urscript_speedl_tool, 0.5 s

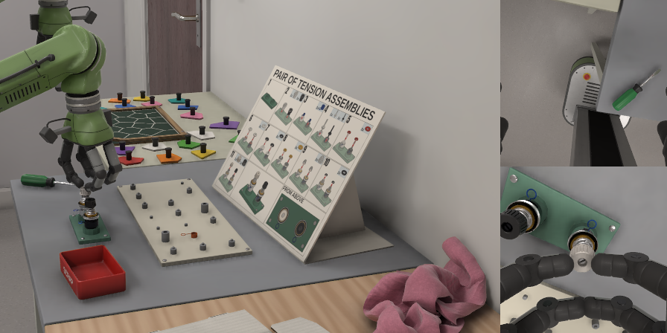R -277 520 1388, 5 100 5, -74 0 67, 12, tips 19 -14 131, 18 13 131, -18 6 130, -18 -6 130. L -401 386 1689, 0 100 0, 48 0 -88, 126, tips 18 74 147, 18 -74 147, -18 -74 147, -18 74 147. Base. Camera 587, 1 32 95, 100 -2 0

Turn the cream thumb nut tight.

speedl(in_tool([0.016, -0.031, -0.001, 0.14, -0.01, 1.96]), a=5) # right
rq_move(255) # right
set_thumb([0.000, 0.000, 0.000]) # right
set_index([0.000, 0.000, 0.000]) # right
set_middle([0.000, 0.000, 0.000]) # right
set_ring([0.000, 0.000, 0.000]) # right
speedl(in_tool([0.000, 0.000, 0.000, 0.00, 0.00, 0.00]), a=5) # left
rq_move(0) # left
set_thumb([0.000, 0.000, 0.000]) # left
set_index([0.000, 0.000, 0.000]) # left
set_middle([0.000, 0.000, 0.000]) # left
set_ring([0.000, 0.000, 0.000]) # left
set_base([0.000, 0.000, 0.000])
